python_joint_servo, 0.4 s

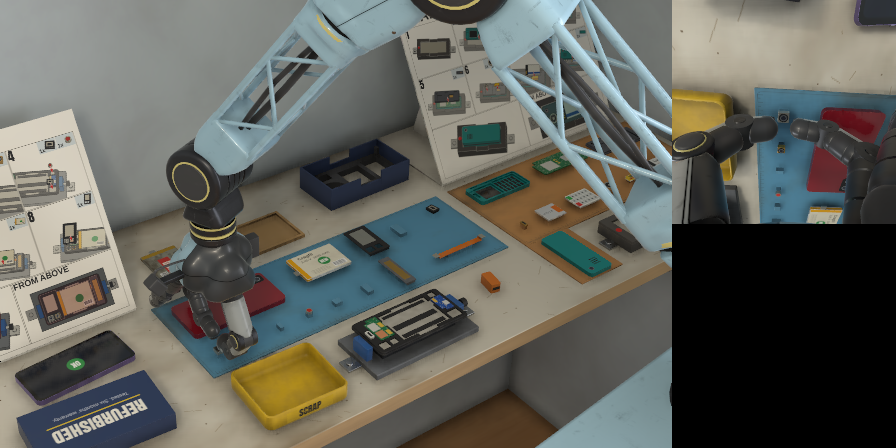R joints -27 39 -5 103 5 37 25, 674 260 879, 0 0 -100, 99 -10 0, 12, tips 0 -19 158, 30 120 161, 0 16 160, -30 125 157. Torso joints 497. Camera -302 940 1872, 61 -56 -56, -67 -74 1
arm.servo_j([-0.465, 0.689, -0.086, 1.799, 0.089, 0.653, 0.428])
arm.gripper.move(0.012)
arm.move_thumb(0.000, -0.019, 0.158)
arm.move_index(0.030, 0.120, 0.161)
arm.move_middle(0.000, 0.016, 0.160)
arm.move_ring(-0.030, 0.125, 0.157)
torso.move(0.497)

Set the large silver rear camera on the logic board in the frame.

arm.servo_j([-0.461, 0.707, -0.082, 1.801, 0.094, 0.632, 0.427])
arm.move_index(0.030, 0.125, 0.156)
arm.move_ring(-0.030, 0.124, 0.157)
